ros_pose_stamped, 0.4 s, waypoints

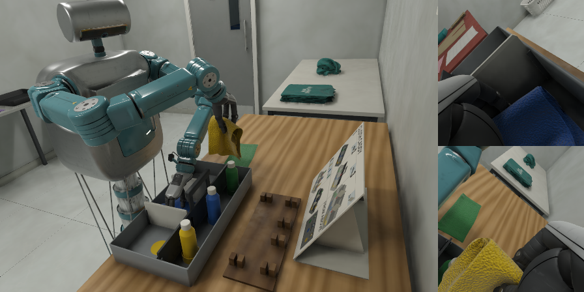R 521 -31 322, 0 2 -100, 18 98 2, 0, tips 15 33 124, 21 47 125, 3 46 125. L 351 -131 33, 0 0 -100, 0 100 0, 44, tips 15 -17 125, 21 -77 125, 4 -76 125. Base. Camera 867 -792 678, -40 80 -45, 91 40 -9
right_pose: {position: {x: 0.5205, y: -0.0311, z: 0.3215}, orientation: {x: 0.088, y: 0.996, z: 0.010, w: 0.000}}
right_gripper: {position: 0.0000}
right_thumb: {thumb_x: 0.0152, thumb_y: 0.0332, thumb_z: 0.1241}
right_index: {index_x: 0.0215, index_y: 0.0469, index_z: 0.1245}
right_middle: {middle_x: 0.0030, middle_y: 0.0461, middle_z: 0.1253}
left_pose: {position: {x: 0.3508, y: -0.1309, z: 0.0331}, orientation: {x: -0.002, y: -1.000, z: 0.001, w: 0.001}}
left_gripper: {position: 0.0443}
left_thumb: {thumb_x: 0.0153, thumb_y: -0.0170, thumb_z: 0.1246}
left_index: {index_x: 0.0207, index_y: -0.0767, index_z: 0.1255}
left_middle: {middle_x: 0.0042, middle_y: -0.0759, middle_z: 0.1250}
base: {forward: 0.0000, left: 0.0000, turn_left: 0.000}

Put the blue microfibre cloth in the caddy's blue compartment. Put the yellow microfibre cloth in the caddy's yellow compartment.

right_pose: {position: {x: 0.5207, y: -0.0311, z: 0.3219}, orientation: {x: 0.088, y: 0.996, z: 0.010, w: 0.000}}
right_thumb: {thumb_x: 0.0187, thumb_y: 0.0642, thumb_z: 0.1110}
right_index: {index_x: 0.0181, index_y: 0.0273, index_z: 0.1143}
right_middle: {middle_x: 0.0056, middle_y: 0.0369, middle_z: 0.1199}
left_pose: {position: {x: 0.3521, y: -0.1073, z: 0.1114}, orientation: {x: -0.002, y: -1.000, z: 0.000, w: 0.001}}
left_gripper: {position: 0.0448}
left_thumb: {thumb_x: 0.0153, thumb_y: -0.0169, thumb_z: 0.1247}
left_index: {index_x: 0.0210, index_y: -0.0775, index_z: 0.1249}
left_middle: {middle_x: 0.0042, middle_y: -0.0774, middle_z: 0.1255}
base: {forward: 0.0000, left: 0.0001, turn_left: 0.000}
